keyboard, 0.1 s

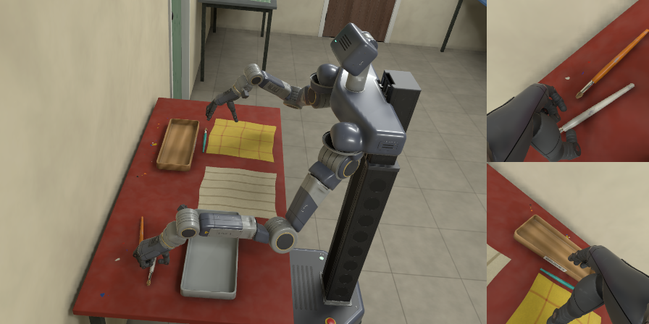R -12 962 1587, 0 100 0, -100 0 4, 96, tips 15 -12 123, 21 106 124, 4 106 125, -13 107 122, -28 104 102. L -202 1113 915, 0 100 0, 100 0 -2, 20, tips 17 -22 107, 17 -71 108, 6 -44 74, -10 -40 66, -21 -39 60. Base. Camera 1135, 5 60 80, 100 -8 0

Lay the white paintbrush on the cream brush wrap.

L> f3
